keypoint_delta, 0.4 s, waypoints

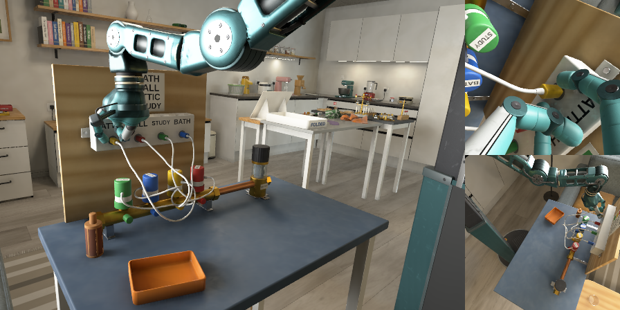R -269 177 744, -37 82 44, -52 -58 63, 39, tips 0 30 106, 23 13 152, -23 13 152. Base. Camera 395, 1 25 97, 100 -6 0

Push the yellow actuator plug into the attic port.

R510490490489494507496496500t500500500i500499500m501500500 B500500500
